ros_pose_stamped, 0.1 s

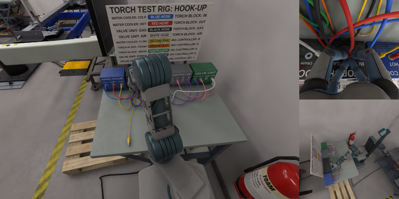R 705 186 88, 68 5 -73, 46 74 48, 7, tips 0 -17 154, 19 0 156, 0 8 151, -8 0 150. Base. Head -6 49. Camera 16 155 688, 66 -7 -75, -10 -100 0
pose: {position: {x: 0.7045, y: 0.1864, z: 0.0877}, orientation: {x: 0.323, y: 0.873, z: 0.153, w: 0.331}}
gripper: {position: 0.0067}
thumb: {thumb_x: 0.0000, thumb_y: -0.0173, thumb_z: 0.1543}
index: {index_x: 0.0188, index_y: 0.0000, index_z: 0.1556}
middle: {middle_x: 0.0000, middle_y: 0.0084, middle_z: 0.1506}
ring: {ring_x: -0.0085, ring_y: 0.0000, ring_z: 0.1503}
base: {forward: 0.0000, left: 0.0000, turn_left: 0.000}
head: {pan: -0.100, tilt: 0.849}

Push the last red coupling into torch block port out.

pose: {position: {x: 0.7137, y: 0.1866, z: 0.0877}, orientation: {x: 0.322, y: 0.871, z: 0.156, w: 0.336}}
gripper: {position: 0.0000}
thumb: {thumb_x: 0.0000, thumb_y: 0.0082, thumb_z: 0.1378}
index: {index_x: -0.0208, index_y: 0.0000, index_z: 0.1247}
middle: {middle_x: 0.0000, middle_y: -0.0183, middle_z: 0.1287}
ring: {ring_x: 0.0181, ring_y: 0.0000, ring_z: 0.1285}
base: {forward: 0.0001, left: 0.0000, turn_left: 0.000}
head: {pan: -0.101, tilt: 0.849}
